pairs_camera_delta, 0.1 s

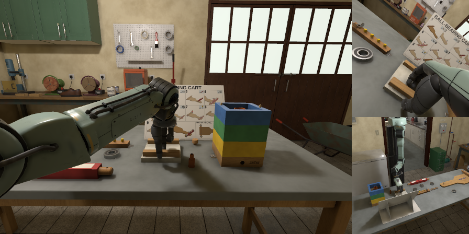R -59 126 604, -1 96 26, -1 -26 96, 42, tips 20 25 149, 31 87 150, 8 87 149, -13 49 79. Camera 325, 1 -96 -26

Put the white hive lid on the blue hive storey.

position x=+0 y=+0 z=+0 grip=-17 thumb thumb_x=+1 thumb_y=+12 thumb_z=+1 index index_x=-2 index_y=-5 index_z=+1 middle middle_x=-3 middle_y=-8 middle_z=+0 ring ring_x=+0 ring_y=+0 ring_z=+0
